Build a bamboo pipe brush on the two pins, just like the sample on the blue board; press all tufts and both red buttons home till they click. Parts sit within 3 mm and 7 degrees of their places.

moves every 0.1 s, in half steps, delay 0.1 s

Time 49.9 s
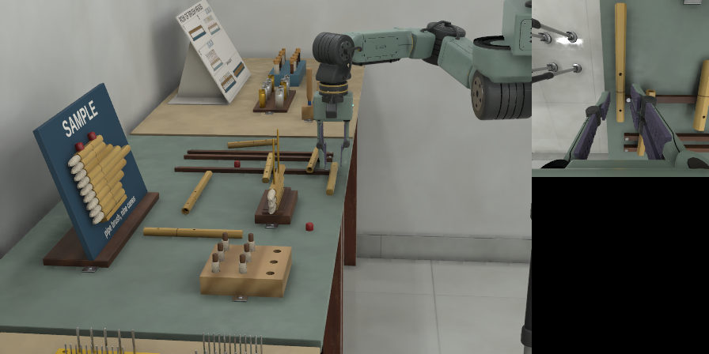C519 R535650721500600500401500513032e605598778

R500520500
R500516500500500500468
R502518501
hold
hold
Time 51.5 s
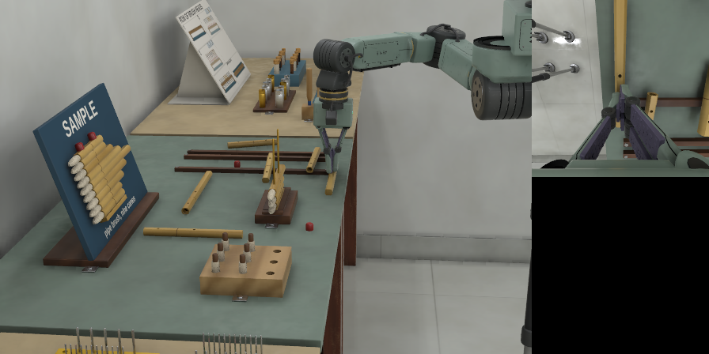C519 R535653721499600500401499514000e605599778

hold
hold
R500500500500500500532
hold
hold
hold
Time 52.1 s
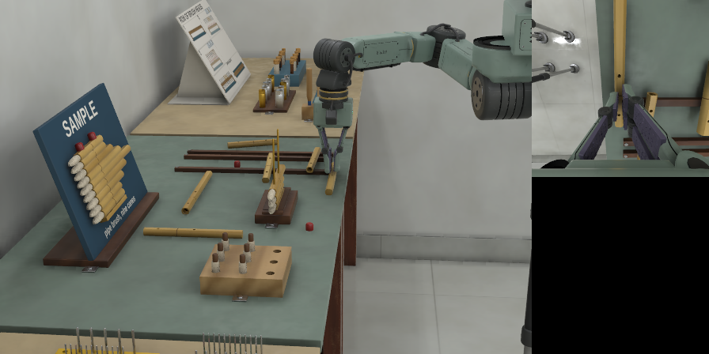C519 R535653721499600500401499514010e605599778

hold
hold
hold
hold
R500496500501500498500
R504490501
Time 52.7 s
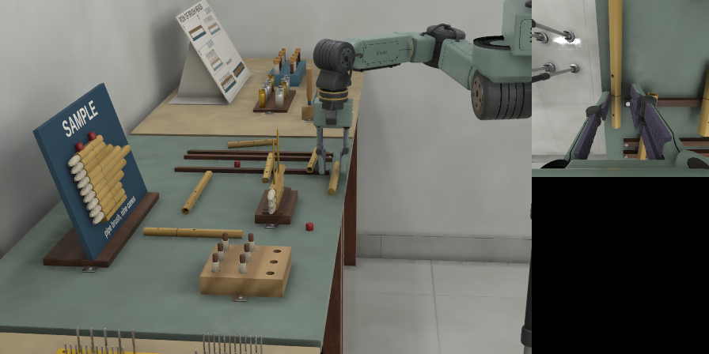C519 R535653721499600500401499514032e605599778

R504480501499498497500
R502470501
R500474500500500500500
R500488500
hold
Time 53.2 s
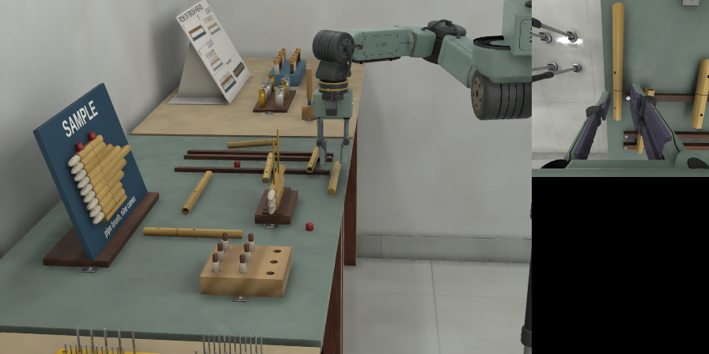C519 R535648721500600500401500513032e605596777

R500500500
hold
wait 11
R508504494
R517508487
R521512482
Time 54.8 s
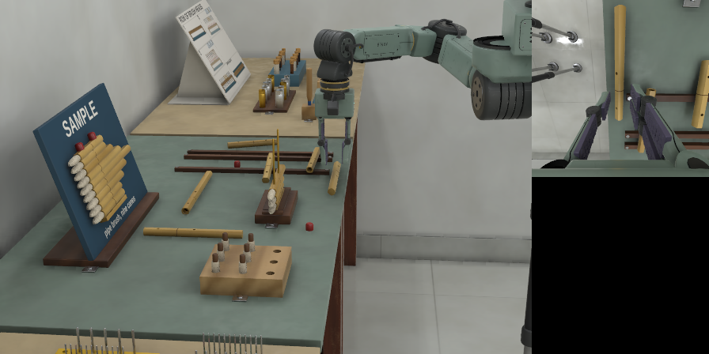C519 R536648720500600500401500513032e605596777

R521512480
R521512480
R518510483
R511506491
hold
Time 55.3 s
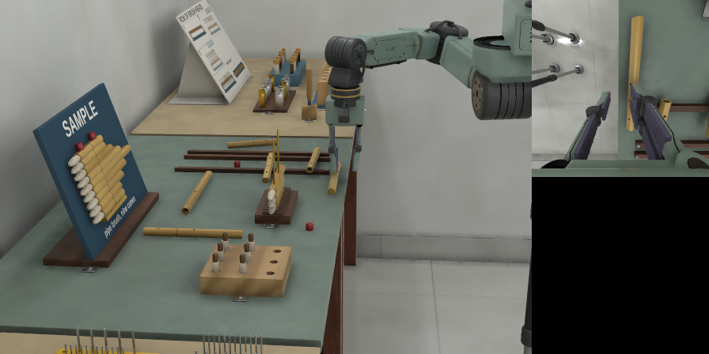C519 R542651716500600500401500513032e607597778

hold
hold
R498502499
R498504499
R500504500
R500504500
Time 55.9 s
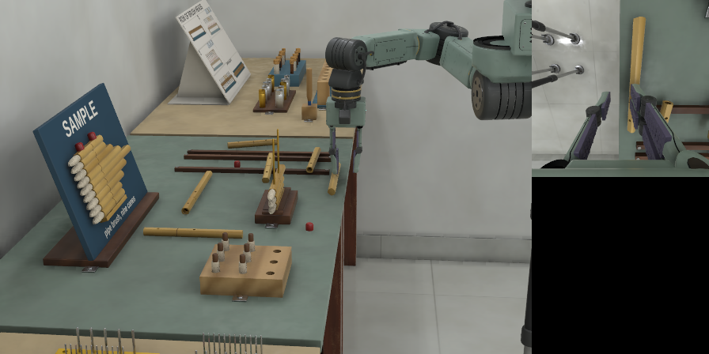C519 R542651715500600500401500513032e607597778

R500506500
R500506500
R500500500
hold
hold
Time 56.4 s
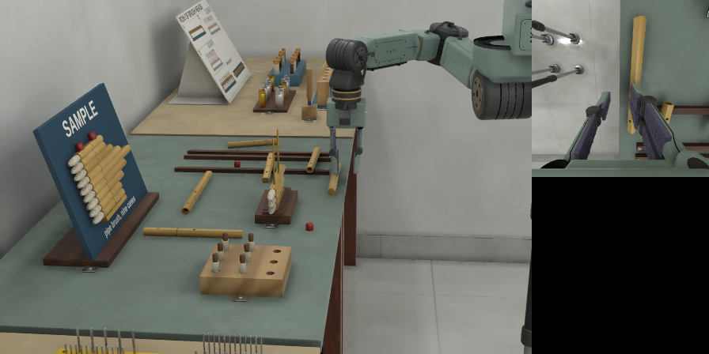C519 R542652715500600500401500513032e607598778

hold
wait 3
R500502500
R497502501
R496502501
R491502501
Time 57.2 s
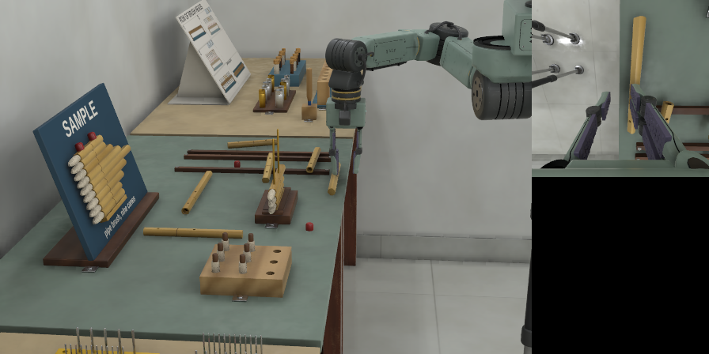C519 R541652715500600500401500513032e607598778

R491502501
R491502501
R491502501
R493502502
R496498501
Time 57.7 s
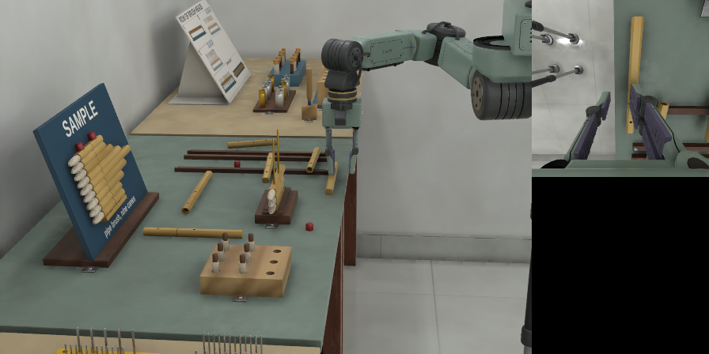C519 R539652716500600500401500513032e605598778

R496492501
R494484500
R487480502
R482480503
R482488503
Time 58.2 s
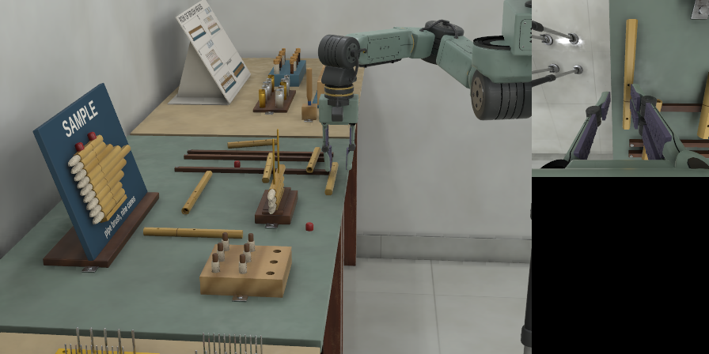C519 R537649716500600500401500513032e603596777

R487494502
hold
R498498499
hold
hold
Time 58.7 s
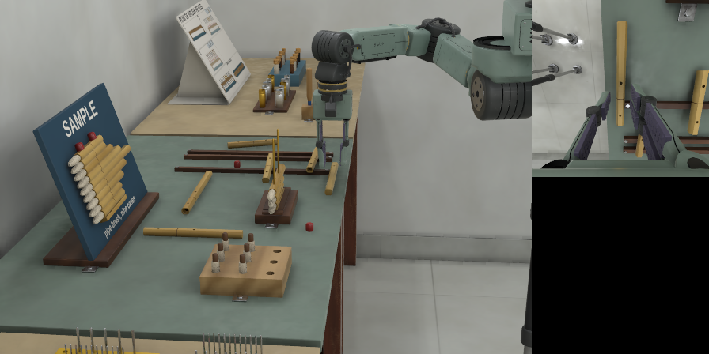C519 R534647717500600500401500513032e601595777

R500516500500502500500
R500530500
R498534499500502500500
R500530500500500500495
R500522500500500500500
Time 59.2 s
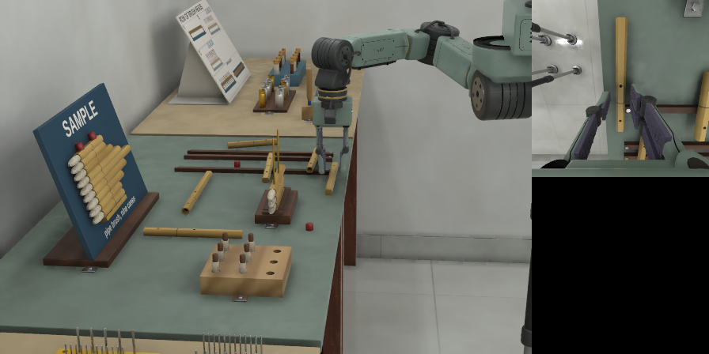C519 R534652716500600500401500514032e601597777

R500512500
hold
hold
R500500500500500500473
hold
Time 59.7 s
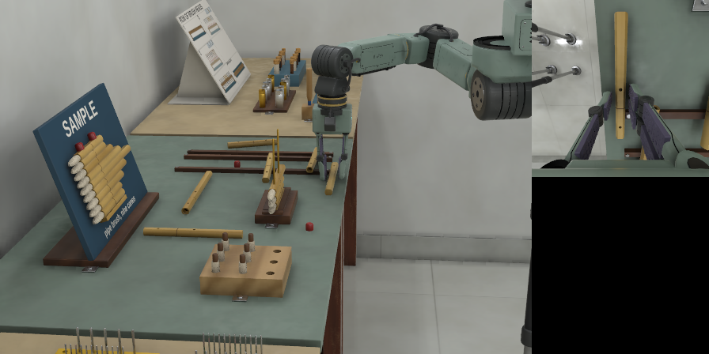C519 R534655716500600500401500514027e601599777

hold
hold
hold
hold
hold
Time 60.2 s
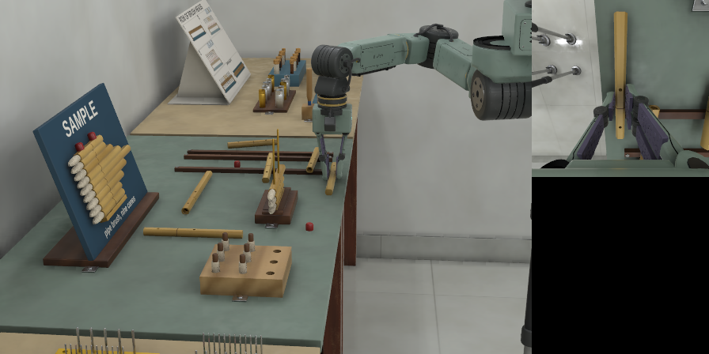C519 R534655716500600500401500514015e601599777

hold
R500486500
R499468497
R496440488500506506500
R490418473500512513500
R480404445498524527500
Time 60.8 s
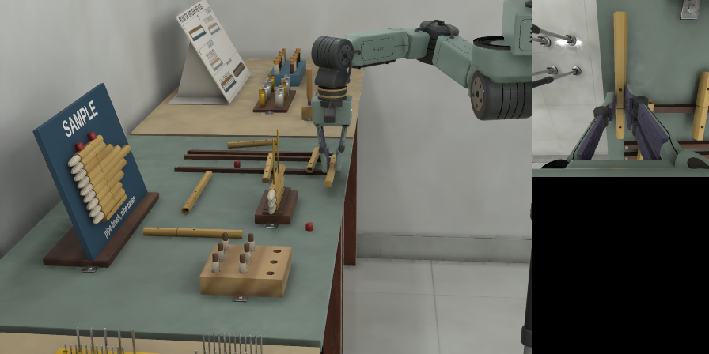C519 R534649715498600500401498516015e601595777

R471404417496536539500
R463410395491542547500
R457422381485544552500
R454434371480546554500e431434454
R453444369475544555500e400458439
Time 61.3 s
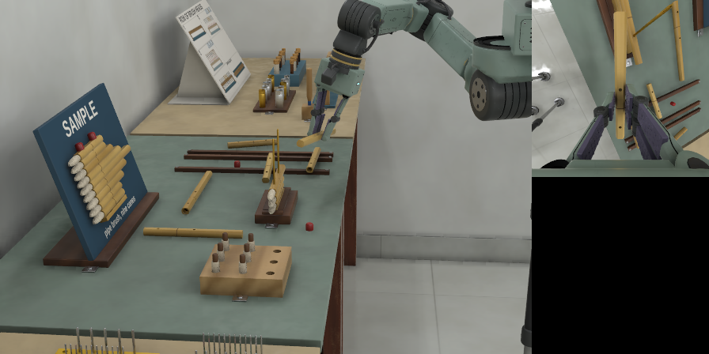C519 R526625693464593501417468546015e593578770

R452450364472540554500e366494426
R452456364469536555500e359496405
R453464362465534556500e362496383
R454468360462532557500e376486360
R453476362461526554500e399480348
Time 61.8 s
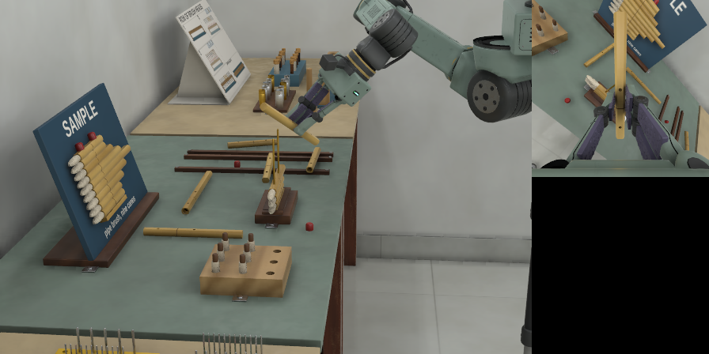C519 R513612658424565501462454580015e560572747

R452480358456522557500e414486334
R454488358454518556500
R456498361455514554500e445514330
R456514365458508549500e459532339
R461530375465504541500e473540352
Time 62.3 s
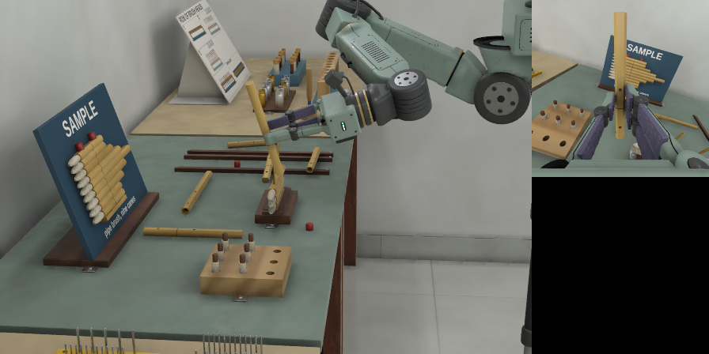C519 R501607621402522502498481598015e538571704

R473548409477500526500e490530385
R483558442489498515500e500516418
R491552476496498505500e505502453
R494542494e502506475
R497530501e499510491
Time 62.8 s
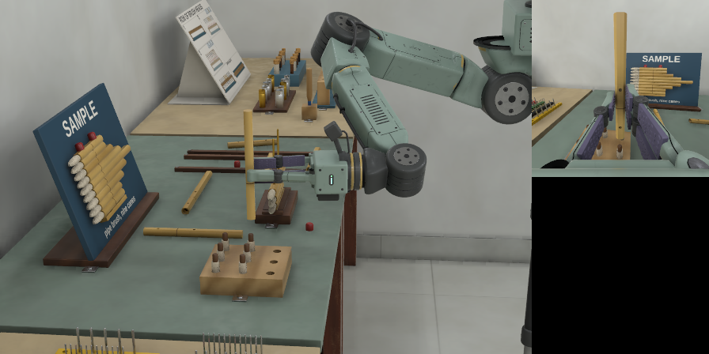C519 R494618599400500502502500600015e535577676

R499524502
R500516500e501504492
R500512500e504496489
R500512500e501500490
R500512500e500504494
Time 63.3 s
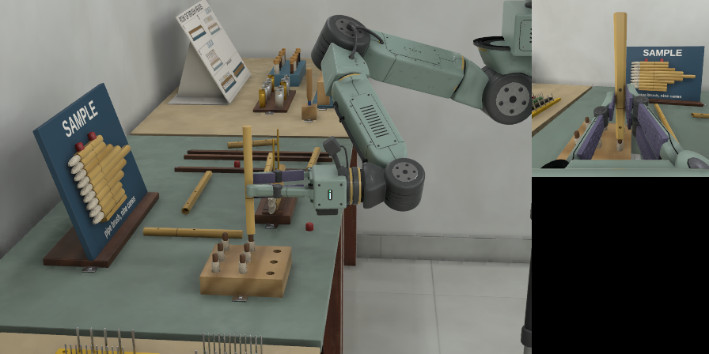C519 R494624599400500501501500600015e535578674

R500510500
hold
hold
R500508500
R500514500
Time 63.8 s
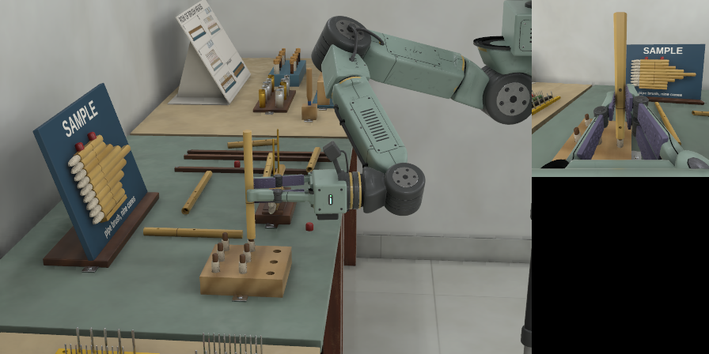C519 R494626599400500501501500600015e535579673

R500514500e501502492
R500510500e503494491
Re503496492
hold
hold
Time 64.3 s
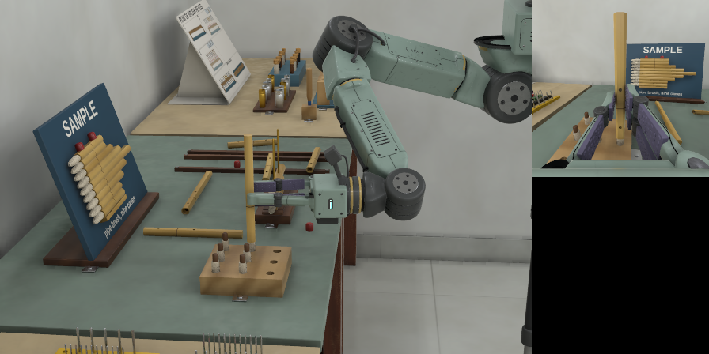C519 R494628599400499502502500600015e535579671

R500496500
R500478500
R500452500
R501430503499500497500
R501414511485502489500
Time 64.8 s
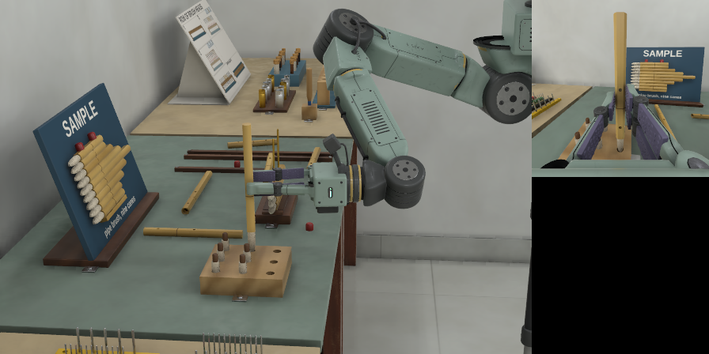C519 R494621599400501501501500600015e536575673

R501404523470502475500e518446573
R503406543456506460500
R508420558448512453500e499502611
R507436574444518448500e487542609
R505452586444524448500e494542599
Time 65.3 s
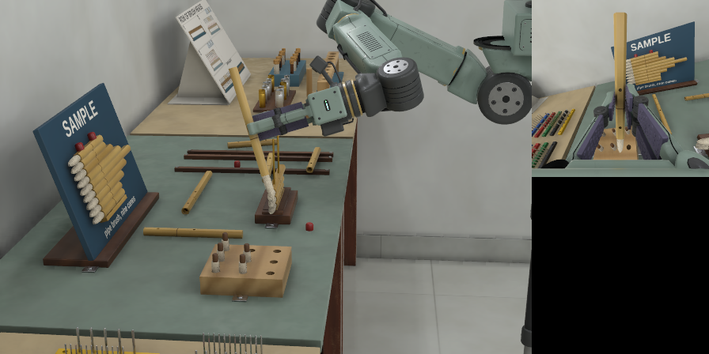C519 R496598609405533502513532594015e539566694

R506462595446530446500e506530590
R510470598451536446500e508528577
R509484600455540445500e518510571
R510494602459546444500e530494573
R512500603465548446500e538482570
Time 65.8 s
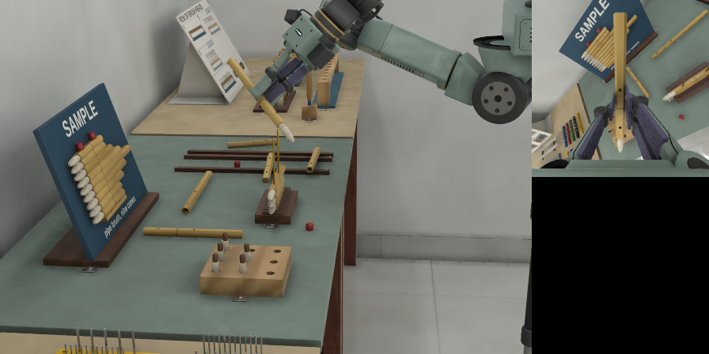C519 R498590635433574501559553561015e541574718

R513508601468552445500e538486563
R513520601473556442500e540484557
R512532599478556444500e532496549
R511544594486556447500e530496542
R510558583491552451500e524504535
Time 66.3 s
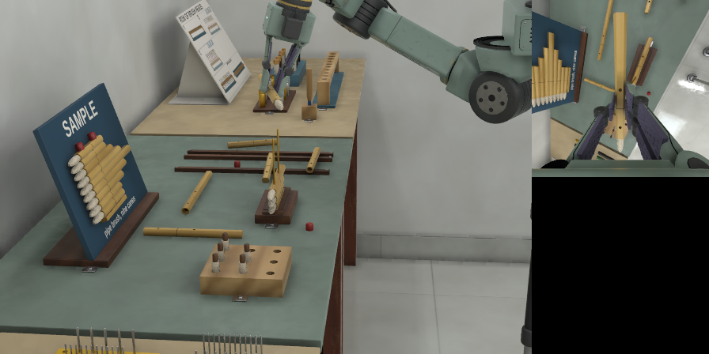C519 R502594661477597500597523510015e551571735

R508564559497538465500e522498528
R503566535499520478500e516502522
R501556515501508492500
R501542504
R500530500
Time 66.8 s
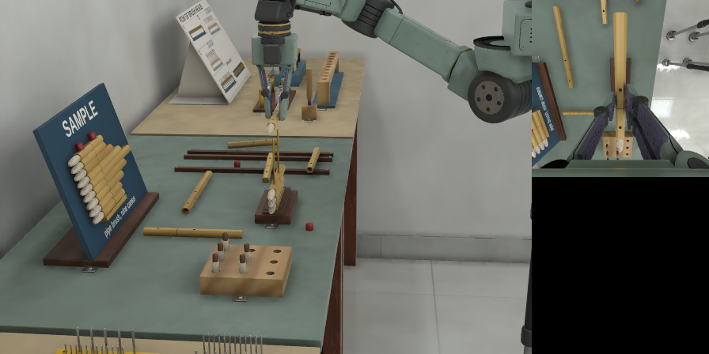C519 R503609672500600500599500486015e556572742

R500522500
R500516500
R500512500
R500512500
R500510500
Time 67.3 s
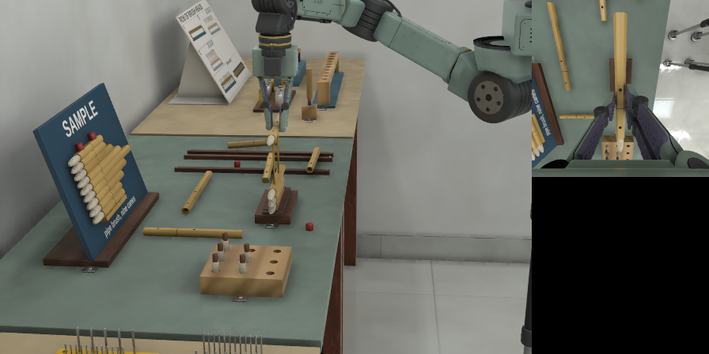C519 R503615673500600500599500487015e556574744

R500506500
R500502500
hold
hold
R500518500
R500538500
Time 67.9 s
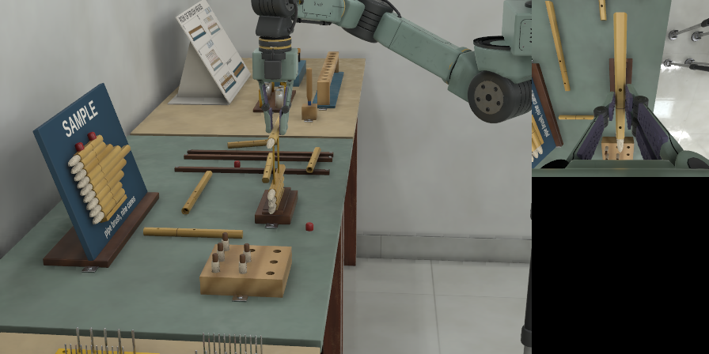C519 R503616672500600500599500487015e555575744

R500558500
R500566500
R500570500e494538511
R500562500
R500542500
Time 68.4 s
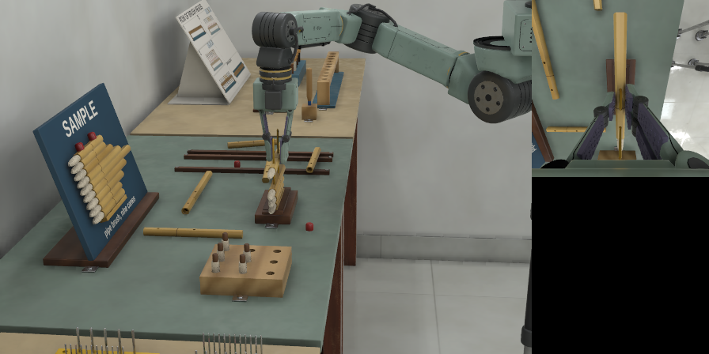C519 R503632672500600500599500487015e554582746

R500526500
R500514500
R500508500500500500511
hold
hold
